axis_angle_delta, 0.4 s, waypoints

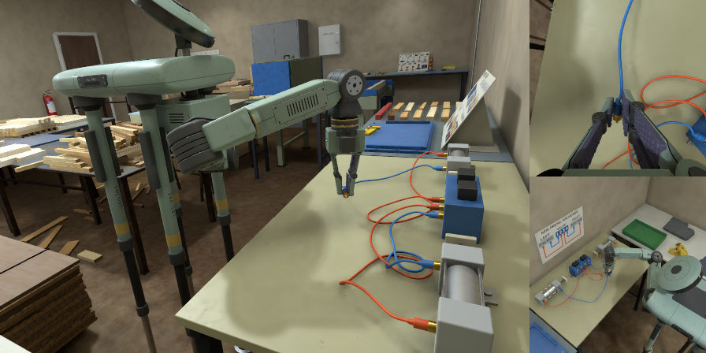R 638 -64 935, -1 -2 -100, 91 41 -2, 12. Base. Camera 838 -840 1255, -45 83 -33, 89 45 -9

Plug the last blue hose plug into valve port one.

position: 6.1 5.6 0.2; rotation: 0.02 -0.01 1.00 30.4; gripper: 0.0
base: 0.0 0.0 0.0
